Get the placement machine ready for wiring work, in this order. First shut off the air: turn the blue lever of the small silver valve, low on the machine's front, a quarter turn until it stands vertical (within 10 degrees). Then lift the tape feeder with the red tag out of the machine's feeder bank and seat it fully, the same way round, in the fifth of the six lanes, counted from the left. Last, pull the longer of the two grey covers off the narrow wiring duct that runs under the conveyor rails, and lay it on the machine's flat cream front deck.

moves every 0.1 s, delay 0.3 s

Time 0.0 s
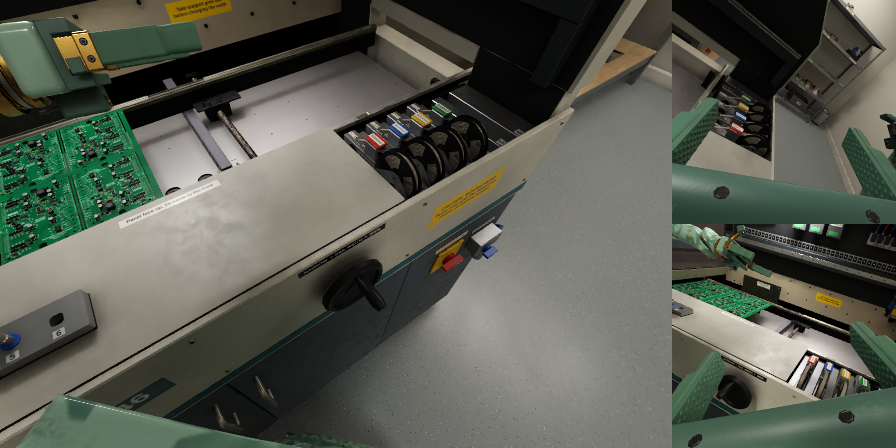C554 R562533290415507553545457578110e598597240 L463534331588507547545456422110e362524256

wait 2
Le499505500
hold
Le499509500
hold
R500499499 Le499508500
L500499499
Le500508502
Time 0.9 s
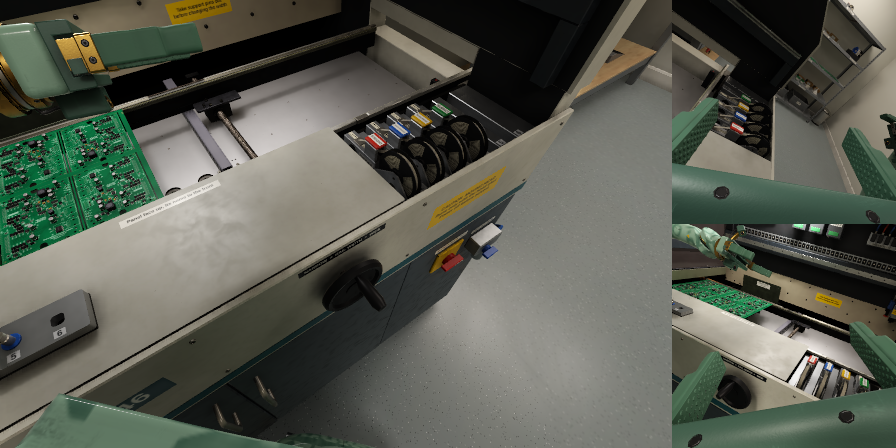C554 R562533290415507553545457578110e598597240 L463534331588507547545456422110e361527256

hold
L500500499
hold
hold
hold
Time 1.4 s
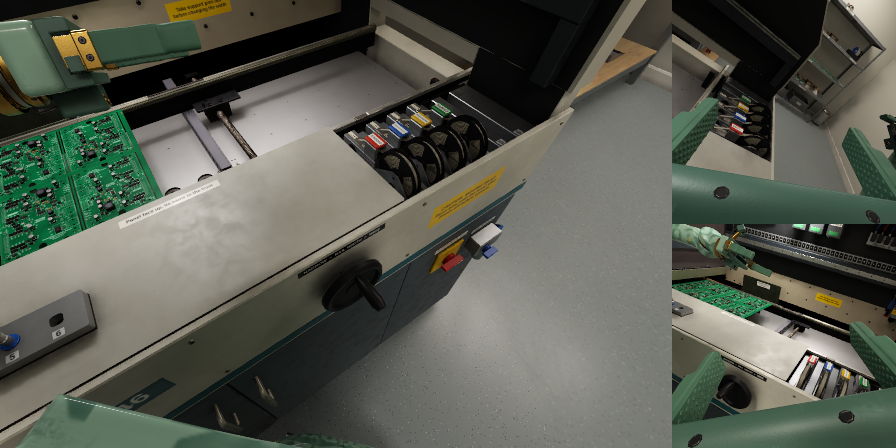C554 R562534290415507553545457578110e598597240 L462534331588507547545456422110e361529256

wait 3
L497499500500500501500
L494500501499500502500
L491501503498500503500
L489502505498500505500
L487503505497500507500
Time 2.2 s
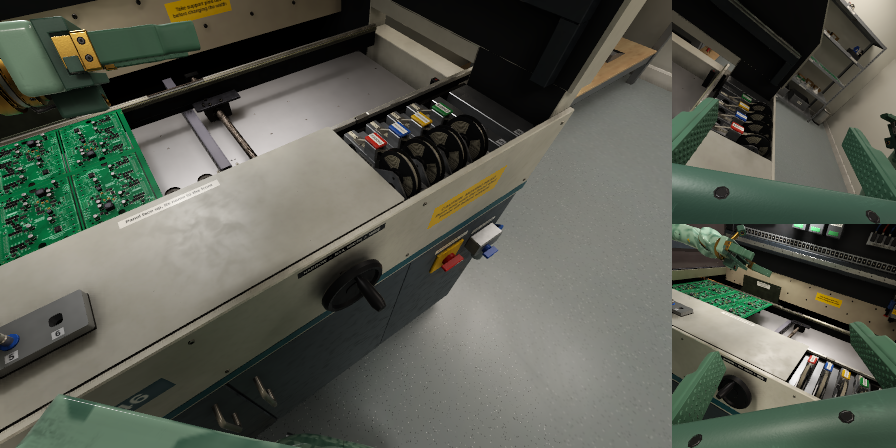C554 R562533290415507553545457578110e598597240 L462534332588508547545456422110e361528256

L484504506496500509500
L481506507494500512500
L479509509492499514500e504479499
L477510511491497517500e505477501
L476510513490495519500e507475504
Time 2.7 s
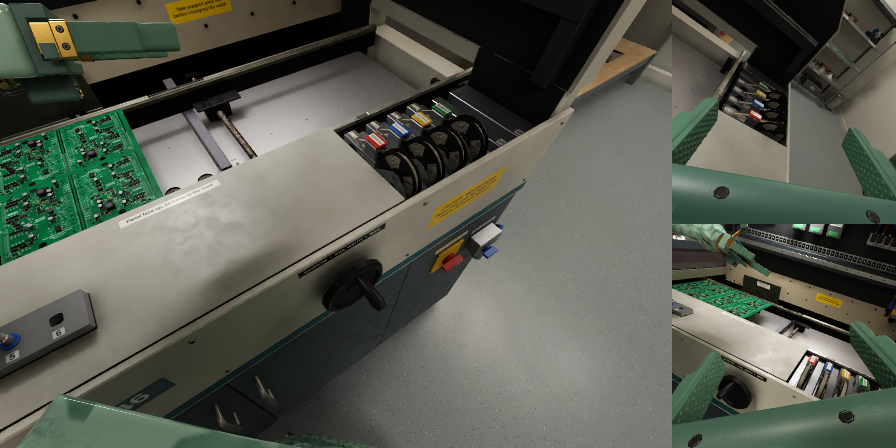C554 R562533290415507553545457578110e598597240 L454536335586524546551458425110e362520253

L474510515489494521500e510472509
L474509517488491522500e512472513
L475505520489489523500e514472517
L477501523490486522500e517473521
L481498525492484521500e519477525
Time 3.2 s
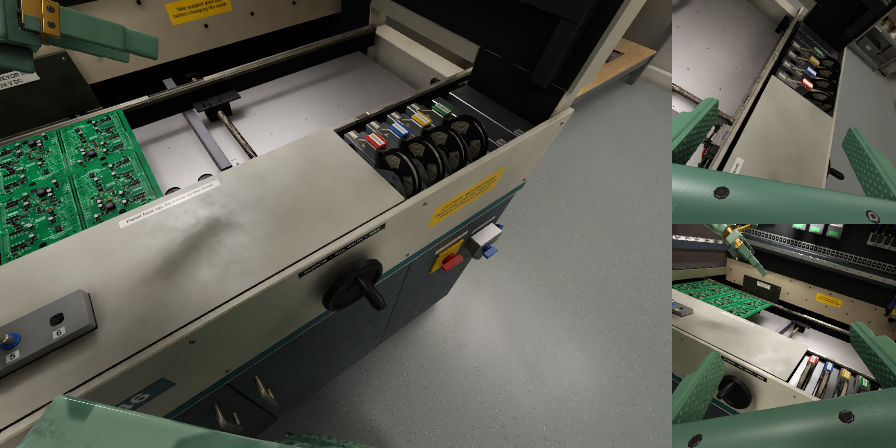C554 R562533290415507553545457578110e598597240 L442542342567559545571466438110e366508256

L486495527495483519500e520481528
L491492528497482516500e521485530
L496489528499481513500e521490531
L501489527501481510500e520495531
L505489526503483507500e519498529
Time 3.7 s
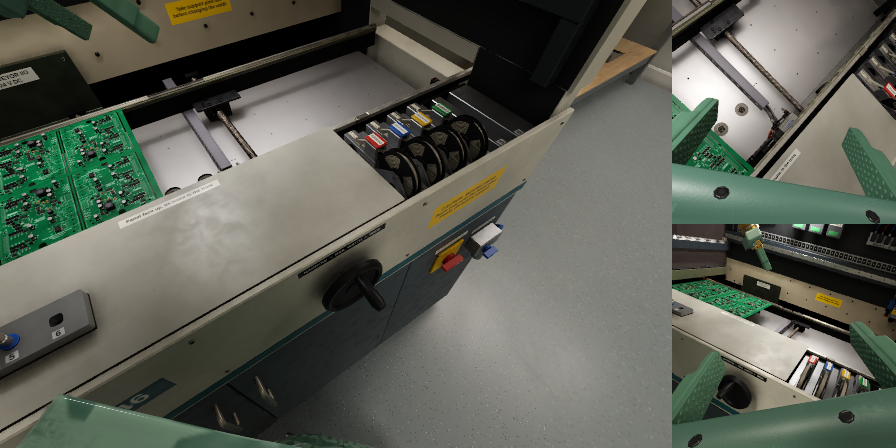C554 R562533290415507553545457578110e598597240 L433541355528583548593489466110e375496270

L507490523504484505500e518501527
L508492520504485503500e516504524
L509494516504487501500e513505520
L508495513504490499500e510506516
L507496509503492499500e508505512
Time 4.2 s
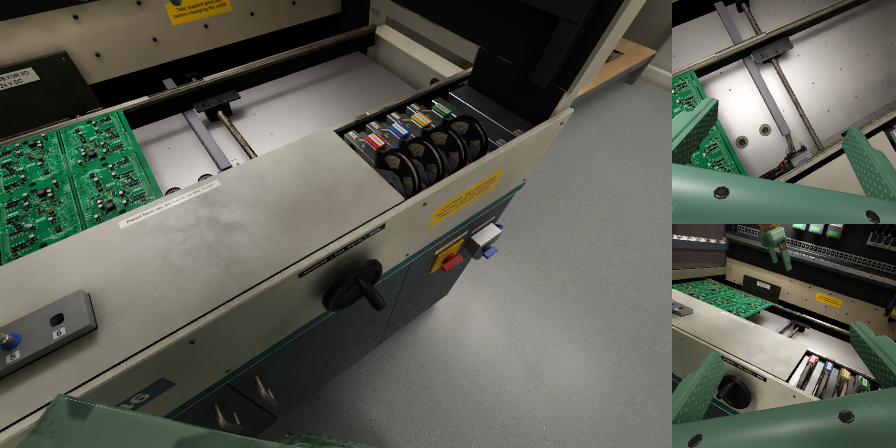C554 R562533290415507553545457578110e598597240 L435536368501584555600501496110e385495285

L504498506502495499500e505504508
L502498503
L501499501501499500500
hold
hold
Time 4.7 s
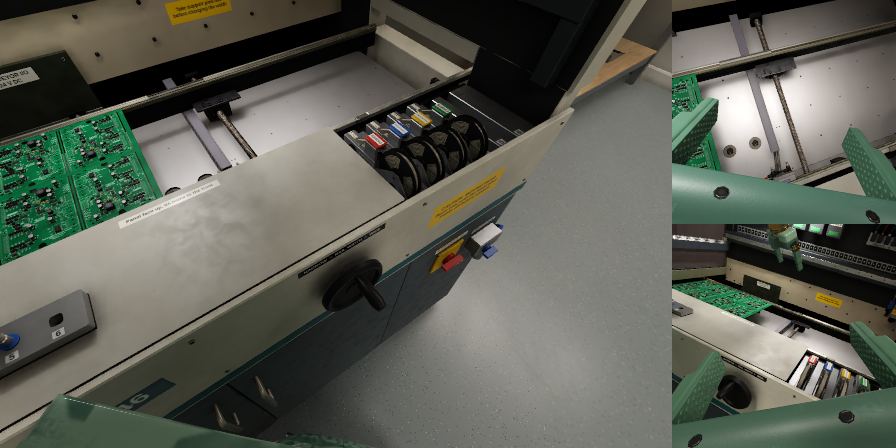C554 R562533290415507553545457578110e598597240 L438535373495581558600500509110e389497290

hold
R503507504497501504460
R506516508494502508460
R509525513492504511460
R512530516490505514470
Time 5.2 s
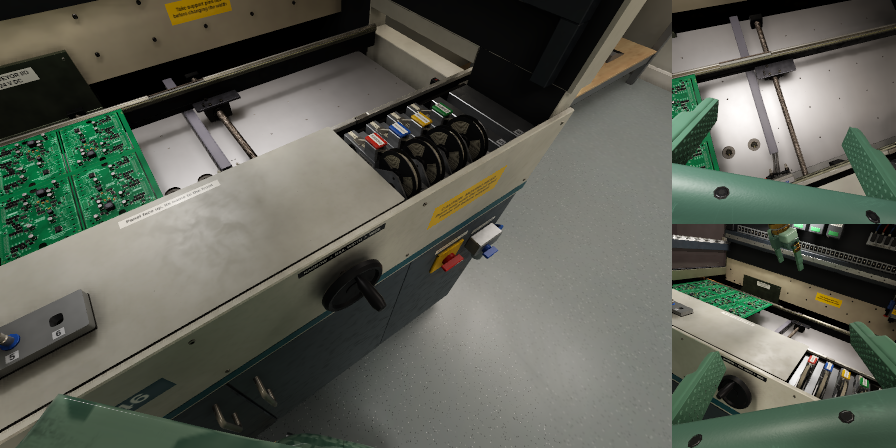C554 R562534290415506553546459579092e597598239 L438535373494581558600500510110e390497291

R513533518489505515500e470517481
R513533518489505515500e471514485
R512534518489505515500e474512487
R513534518489505515500e477510489
R514533519489505515500e478507492
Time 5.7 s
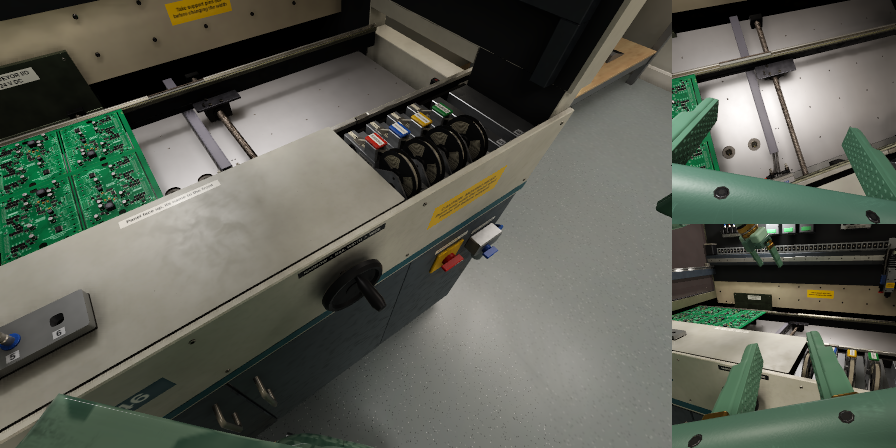C554 R568550299420496559559486579040e583607230 L438535373494581559600500509110e390497291

R513533518489505515500e480505494 L500499499
R513534518488505515500e481504496
R513534518489505515500
R514533518489505515500
R514534518489505515500
